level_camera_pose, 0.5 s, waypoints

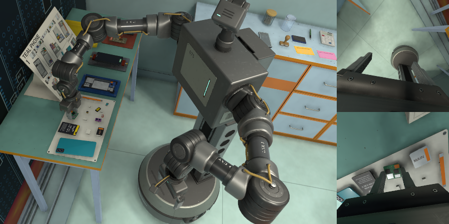R -294 1186 896, 0 100 0, 32 0 95, 41. L 147 971 432, 0 100 0, -46 0 89, 110. Base. Camera 2011, 12 77 63, 99 -15 0
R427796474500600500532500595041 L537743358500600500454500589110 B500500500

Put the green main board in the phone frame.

R428792483500600500551500586036
